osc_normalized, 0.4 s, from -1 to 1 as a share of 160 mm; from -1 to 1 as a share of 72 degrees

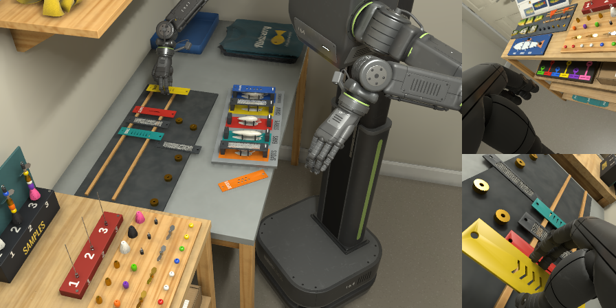R 415 -447 900, -1 4 -100, 69 73 2, 34, tips 12 15 104, 20 61 106, 5 61 105, -9 36 47, -19 35 43. L 381 389 1207, 0 0 -100, -99 -17 0, 81, tips 13 10 103, 18 -89 104, 3 -90 105, -11 -90 102, -24 -88 86. Base. Camera 958 1016 1963, -35 -65 -67, -87 49 -2

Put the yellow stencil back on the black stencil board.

[0.094, -0.068, -0.224, 0.004, -0.004, -0.005, 0.54, 0.000, 0.000, 0.000, 0.000, 0.000, 0.000, 0.000, 0.000, 0.000, 0.000, 0.000, 0.000, 0.000, 0.000, 0.000, 0.002, -0.002, 0.000, 0.000, 0.000, 0.000, -1.00, 0.000, 0.000, 0.000, 0.000, 0.000, 0.000, 0.000, 0.000, 0.000, 0.000, 0.000, 0.000, 0.000, 0.000, 0.000, 0.000, 0.000, 0.000]
